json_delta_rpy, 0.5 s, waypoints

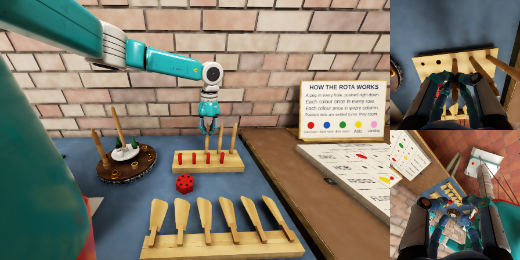R 299 -299 1256, 11 40 -91, -87 48 11, 40, tips 0 -26 123, 27 0 123, 0 27 123, -27 0 123. L 493 359 919, 0 0 -100, 100 -6 0, 10, tips 0 10 123, 10 0 123, 0 -13 123, -13 0 123. Base. Head 46 28. Camera 139 66 1168, 61 64 -47, 72 -70 0

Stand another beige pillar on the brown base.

{"right": {"position": {"x": -0.1, "y": 0.1, "z": 0.0}, "grip": 0.32, "thumb": {"thumb_x": 0.0, "thumb_y": -0.1, "thumb_z": 0.0}, "index": {"index_x": 0.5, "index_y": 0.0, "index_z": 0.0}, "middle": {"middle_x": 0.0, "middle_y": 0.1, "middle_z": -0.1}, "ring": {"ring_x": -0.1, "ring_y": 0.0, "ring_z": 0.0}}, "left": {"position": {"x": -2.4, "y": 3.3, "z": 24.5}, "grip": 0.00, "thumb": {"thumb_x": 0.0, "thumb_y": -16.9, "thumb_z": -11.0}, "index": {"index_x": -23.9, "index_y": 0.0, "index_z": -16.9}, "middle": {"middle_x": 0.0, "middle_y": 25.0, "middle_z": -17.0}, "ring": {"ring_x": 25.4, "ring_y": 0.0, "ring_z": -17.2}}, "base": {"forward": -0.1, "left": 0.0, "turn_left": 0.0}}
